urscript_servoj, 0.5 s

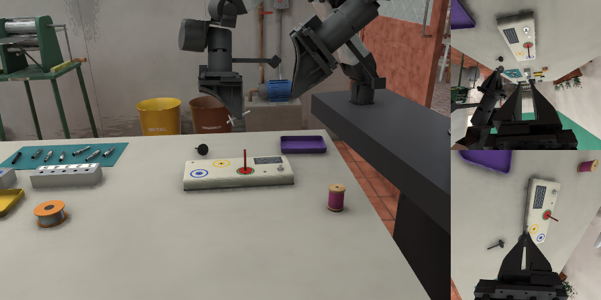R joints 12 32 82 54 66 21, 447 -130 112, 10 44 -89, 8 89 45, 4. L joints 56 5 107 28 124 33, 351 -2 190, 76 -14 -64, 19 98 1, 19. Camera 580 698 388, -11 -91 -40, -99 14 -5
servoj([0.2130, 0.5597, 1.4297, 0.9443, 1.1485, 0.3594]) # right
rq_move(242) # right
servoj([0.9814, 0.0870, 1.8603, 0.4910, 2.1560, 0.5707]) # left
rq_move(190) # left

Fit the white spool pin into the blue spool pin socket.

servoj([0.2210, 0.7092, 1.2045, 1.1448, 1.0226, 0.6139]) # right
rq_move(255) # right
servoj([1.0075, 0.1062, 2.0700, -0.0786, 2.2563, 0.3222]) # left
